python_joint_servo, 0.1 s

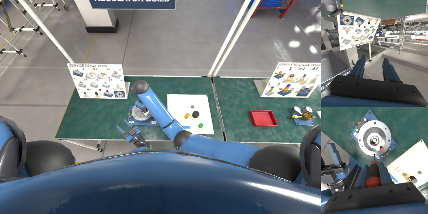R joints -42 22 90 0 -111 165, 437 102 235, 0 0 -100, 83 -55 0, 30. L joints -46 -20 83 -89 -96 105, 346 258 176, 65 76 3, -75 63 22, 49. Torso joints 845. Base. Camera 93 2 942, 45 1 -89, 2 -100 0
right.servo_j([-0.725, 0.377, 1.567, 0.002, -1.941, 2.881])
right.gripper.move(0.030)
left.servo_j([-0.810, -0.346, 1.442, -1.550, -1.681, 1.827])
left.gripper.move(0.049)
torso.move(0.845)
base.move(0.000, 0.000, 0.000)

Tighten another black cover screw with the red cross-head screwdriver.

right.servo_j([-0.724, 0.377, 1.579, 0.002, -1.954, 2.679])
right.gripper.move(0.001)
left.servo_j([-0.811, -0.347, 1.442, -1.550, -1.682, 1.827])
